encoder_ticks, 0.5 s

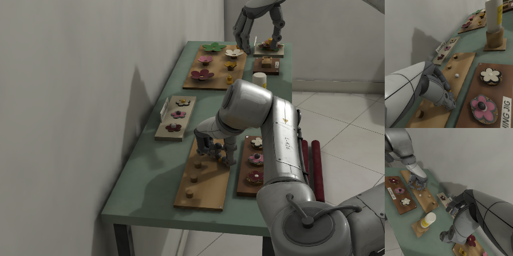R joints 62 80 -28 121 -92 82 -147, 495 -238 193, 0 0 -100, 92 39 0, 53, tips 13 16 134, 25 86 135, 6 85 136, -11 86 131. L joints 65 46 -64 124 54 -66 52, 576 3 11, -7 -8 -99, -75 66 -1, 0, tips 18 -40 123, 19 -63 124, 7 -46 80, -11 -44 71. Torso joints 524. Camera 488 929 645, 14 -85 -51, -99 -13 -5
2752,2963,1729,3423,1002,2984,378,53,13,16,134,25,86,135,6,85,136,-11,86,131,2787,2571,1319,3455,2663,1298,2644,0,18,-40,123,19,-63,124,7,-46,80,-11,-44,71,524

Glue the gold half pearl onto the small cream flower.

2752,2964,1730,3423,1002,2984,378,53,12,15,134,25,86,135,6,86,135,-11,86,131,2814,2563,1330,3485,2681,1262,2676,0,18,-41,121,19,-62,123,7,-47,77,-11,-44,69,524
